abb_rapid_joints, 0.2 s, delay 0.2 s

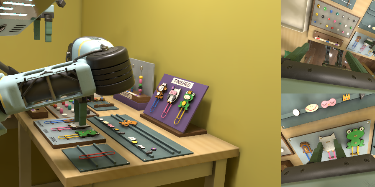R joints 146 36 -94 119 -73 89 -92, 435 -122 27, 0 1 -100, -10 -99 -1, 33. L joints 168 38 -84 96 128 -115 68, 425 193 264, 0 0 -100, 0 -100 0, 110. Torso joints 235. Base. Camera -38 -1115 346, 57 80 -20, 82 -57 5
T_ROB_R: MoveAbsJ [146.3,36.1,-93.8,119.2,-73.2,88.7,-91.6], vmax, fine, tool0;
T_ROB_R: g_MoveTo 33.3;
T_ROB_L: MoveAbsJ [168.0,38.3,-84.0,96.0,128.2,-115.1,68.4], vmax, fine, tool0;
T_ROB_L: g_MoveTo 110.0;
Set_torso [235.4];
Set_base [0.0,0.0,0.0];

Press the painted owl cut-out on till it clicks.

T_ROB_R: MoveAbsJ [146.1,36.1,-93.9,119.3,-73.5,88.5,-91.5], vmax, fine, tool0;
T_ROB_R: g_MoveTo 17.0;
Set_base [0.1,0.1,0.0];
